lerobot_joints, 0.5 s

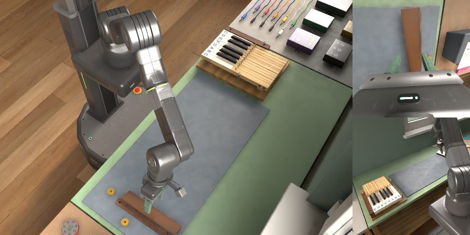R joints 31 60 60 -16 53 -23, 581 -444 83, 0 -27 -96, 2 -96 27, 55. Torso joints 405. Base. Camera 918 -766 1258, -33 45 -83, 81 59 -1
{"j1.pos": 30.9, "j2.pos": 59.5, "j3.pos": 60.3, "j4.pos": -16.5, "j5.pos": 53.1, "j6.pos": -23.1, "grip.pos": 50, "t1.pos": 404.7, "forward.pos": 0.0, "left.pos": 0.0, "turn_left.pos": 0.0}

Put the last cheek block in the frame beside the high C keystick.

{"j1.pos": 30.7, "j2.pos": 60.6, "j3.pos": 61.6, "j4.pos": -20.4, "j5.pos": 49.7, "j6.pos": -19.8, "grip.pos": 50, "t1.pos": 404.7, "forward.pos": 0.0, "left.pos": 0.0, "turn_left.pos": 0.0}
